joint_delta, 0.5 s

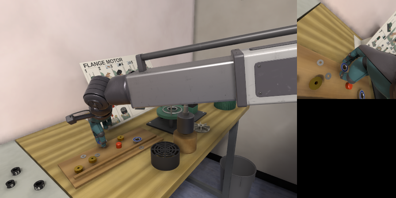R joints -18 80 196 -34 -59 52, 781 151 851, -5 -11 -99, 91 -42 0, 27, tips 15 24 122, 24 66 123, 7 67 123, -8 29 66, -17 31 58. Torso joints 667. Base. Camera 296 500 1194, 58 -74 -33, -80 -60 -4

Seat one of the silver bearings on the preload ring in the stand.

R565558442555502367485t502513497i499493499m499494498r500501497l501500500 B500500500
